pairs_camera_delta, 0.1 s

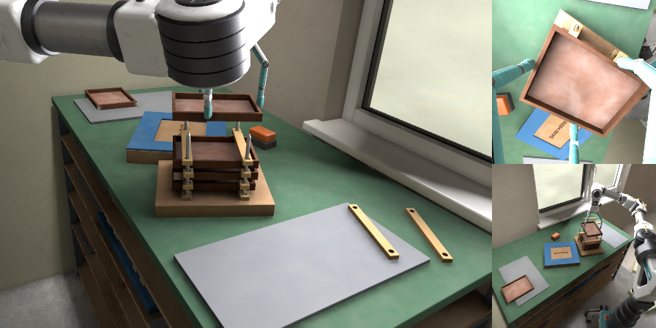R -45 -131 879, -8 90 44, -98 0 -18, 144, tips 0 -74 201, 69 41 200, -70 41 200. Base. Camera 1290, 8 -89 -44

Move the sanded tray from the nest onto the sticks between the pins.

position x=+2 y=+2 z=-4 rotation rx=+0.0 ry=+1.0 rz=+0.6 grip=-15 thumb thumb_x=+0 thumb_y=+3 thumb_z=+1 index index_x=-23 index_y=-6 index_z=+2 middle middle_x=+24 middle_y=-5 middle_z=+3 | base forward=+0 left=+0 turn_left=+0.0
